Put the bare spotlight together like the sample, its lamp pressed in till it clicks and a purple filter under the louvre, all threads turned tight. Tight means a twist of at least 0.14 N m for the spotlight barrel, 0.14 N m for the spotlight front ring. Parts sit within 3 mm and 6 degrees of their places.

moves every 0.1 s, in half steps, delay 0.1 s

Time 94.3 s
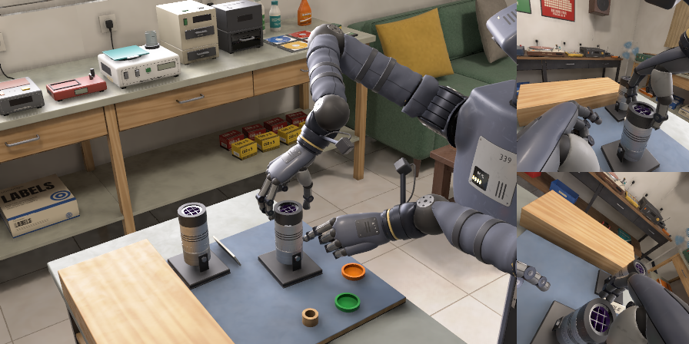C527 R510661512499600502409500458067t515506624i523588625m507587625r490541566l479539559e539599602 L530667493462568562592519535058t515503624i515403626m506456574r490459566l479461560e612628404

R498500500498418498500e499542543
R498500500498420498500
R498500500498420498500
R498502500500420498500
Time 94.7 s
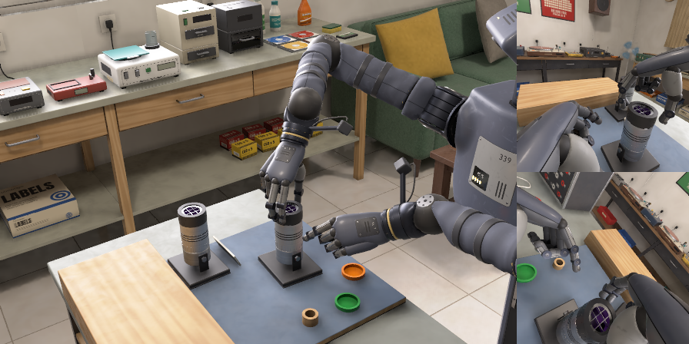C527 R510661513499600500461500408067t515506624i523588625m507587625r490540566l479539560e537612613 L530667493462568562592519535058t515503624i515403626m506456574r490459566l479461560e612628404

R498502500500416498500
R500502500500410498500
R500500500500406500500
R502500500500402500500e469524428
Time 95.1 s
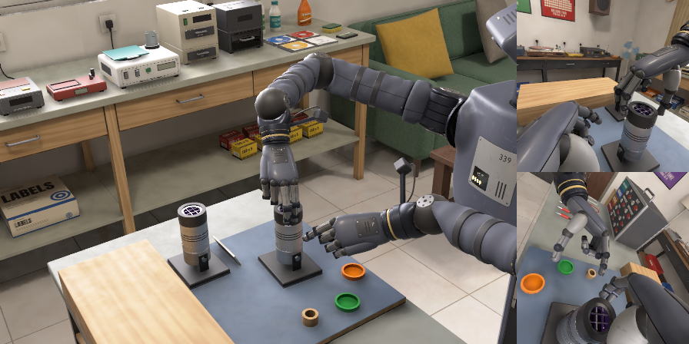C527 R510661513500600500517500402067t515506624i523588625m507587625r490540566l479539560e533619608 L530667493462569562592519535058t515503624i515403626m506456574r490459566l479461560e612628404

R502500500500400500500
R500500500500400500500e478506406
R500502500500400500500
R500502500502402500500
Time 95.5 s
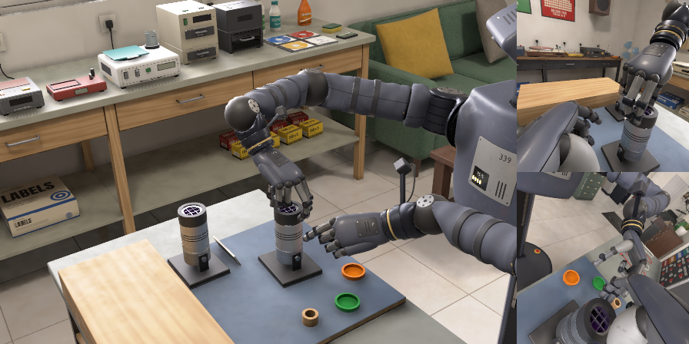C527 R510661513500600499586499448067t515506624i523588625m507587625r490540566l479539560e527624586 L530667493462569562592519535058t515503624i515403626m506456574r490459566l479461560e612628404

R500500500502434500500e496496428
R500500500502474502500
R500500502
hold
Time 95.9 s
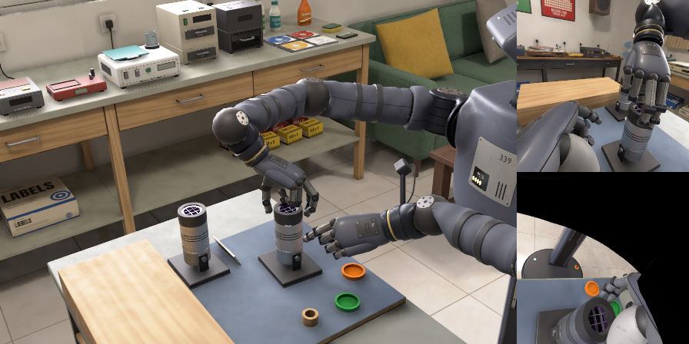C527 R510661513501600499599499486067t515506624i523588625m507587625r490540566l479539560e526623577 L530667493462568562592519535058t515503624i515403626m506456574r490459566l479461560e612628404

Rt500503500i500497500m500498500
Rt500511500i500489500m500489500
R502502500t500512500i500488500m500488500
Rt500511500i500489500m500489500
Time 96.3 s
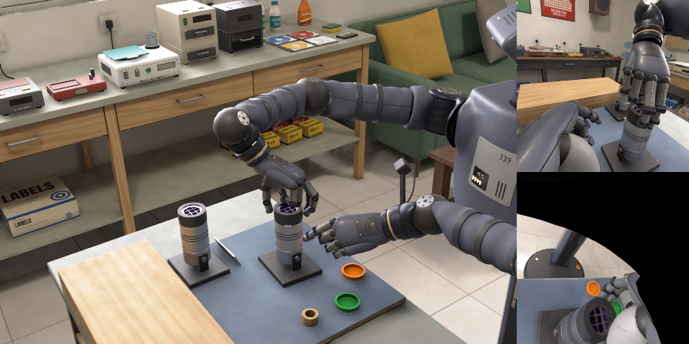C527 R510661513501600500599499485057t515510624i523582625m507582625r490540566l479539560e526623577 L530667493462568562592519535058t515503624i515403626m506456574r490459566l479461560e612628404

R500500500500502500500t501511499i500497500m499497499l500500499
R498502500500536500500t502527496i499491499m499491498r500500497l500500497
R498502500500578500500t504541490i498484497m499485495l501500497e505498578
R500502502500598500500t503539490i498482497m500484495r500500497
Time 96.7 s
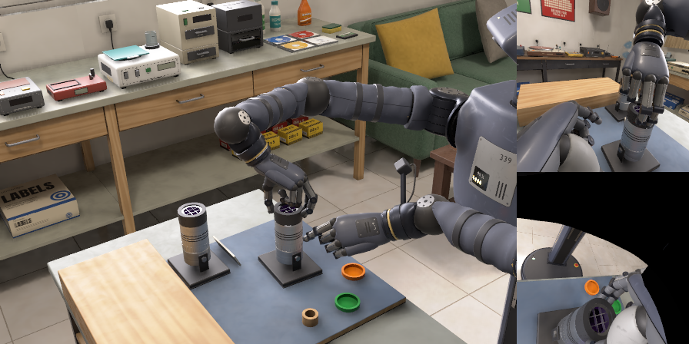C527 R510661513500600500597500474055t515511624i524581626m506580625r490540565l478539558e526624580 L530667493462568562592519535058t515503624i515403626m506456574r490459566l479461560e612628404

R502502500500602500500t503540489i498479496m500480495r500500497l501501498
R502500500500602500500m500480495l500500498e524488593
R500500500500602500500r500500497l500500498
R500502500498598500500r500500497l500500498
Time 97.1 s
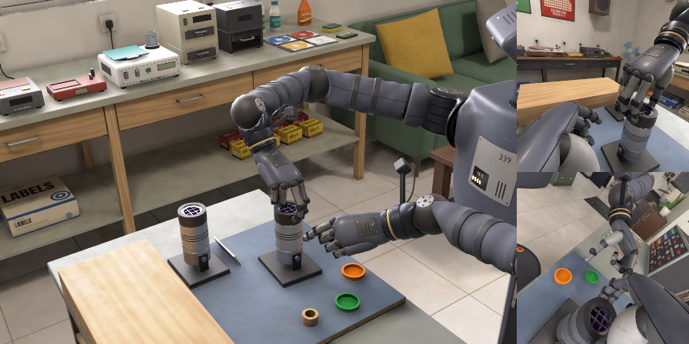C527 R510661513500600500552500415053t514513625i524580625m506580625r491540561l479540555e530622600 L530667493462569562592519535058t515503624i515403626m506456574r490459566l479461560e612628404

R500500498498594502500e533456551
R500500498500588500500r499501498l500501498
R500500498500582500500e525446516
R500500498500580500500
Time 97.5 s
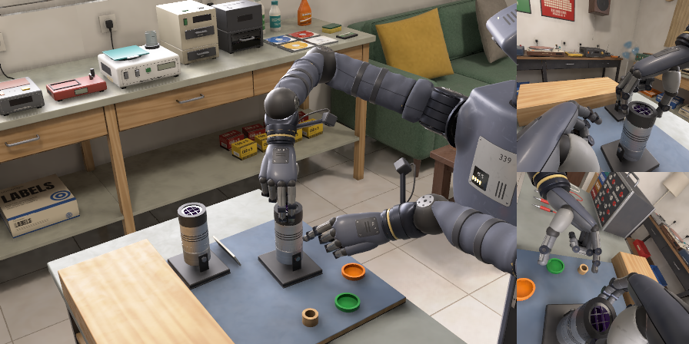C527 R510661513500600500483500402053t515512625i524580625m506580625r490540558l479540553e536614612 L530667493462569562592519535058t515503624i515403626m506456574r490459566l479461560e612628404

R500502498500582500500r500501499l500501499
R500502498500582500500e510444466
R500502498502586500500
R500502498502596500500r500501499l500500499e504440426
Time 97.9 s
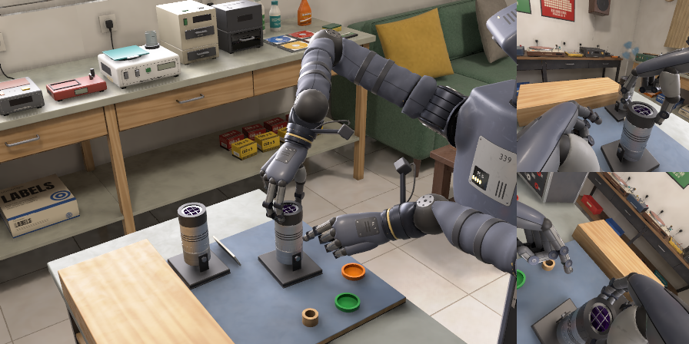C527 R510662513500600500429500430053t515512625i524580625m506580625r490541557l478541552e540602609 L530667494462569562592519535058t515503624i515403626m506456574r490459566l479461560e612628404

R498502498502602502500
R498502498502604502500e503454398
R498500498502604500500
R498502500502604500500e502480394
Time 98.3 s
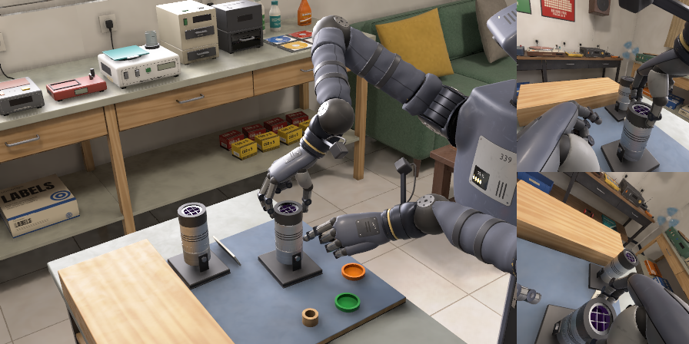C527 R510662513500600500400500507053t514512625i524580625m506580625r490542556l478542551e541589586 L530667493462568562592519535058t515503624i515403626m506456574r490459566l479461560e612628404

R498502500504604499500
R498500500504604499500e500504405
R498502500502604500500
R498502500502604500500
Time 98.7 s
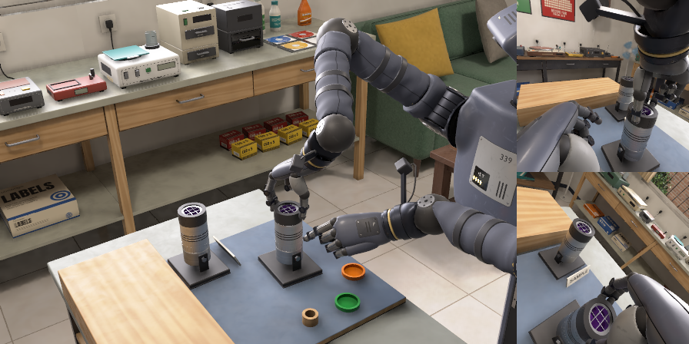C527 R510662513500600500435500576053t514512624i523580625m506580625r490542556l478541551e541590566 L530667493462568562592519535058t515503624i515403626m506456574r490459566l479461560e612628404

R500502502502604498500e493530438
R500502502502604498500
R500500500502584498500t508540489i498481497m499482495r500501500
R502500500500544498500t511540490i498482497
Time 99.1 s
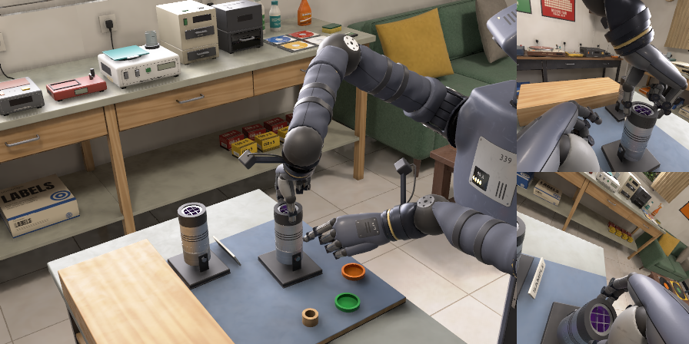C527 R509662513500600501498499600053t510512624i524579625m507580625r490542556l478541551e540594557 L530667493462568562592519535058t515503624i515403626m506456574r490459566l479461560e612628404

Rt514539490
Rt517538491i497484497
Rt517537491m498482495
R504502499500500498500t510521498i498491499m499489498
